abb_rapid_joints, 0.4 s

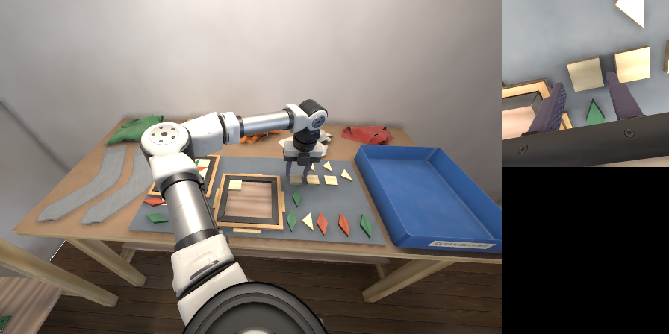R joints -37 99 91 103 81 87 114, 724 -132 55, 1 0 -100, 0 -100 0, 50. Torso joints 552. Base. Camera 251 4 546, 71 3 -71, 5 -100 0
MoveAbsJ [-36.5,99.4,90.8,103.2,81.4,87.1,113.9], vmax, fine, tool0;
g_MoveTo 49.9;
Set_torso [552.0];
Set_base [0.0,0.0,0.0];

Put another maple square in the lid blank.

MoveAbsJ [-36.5,97.7,92.5,103.5,83.3,85.2,114.2], vmax, fine, tool0;
Set_base [0.0,-0.2,0.0];
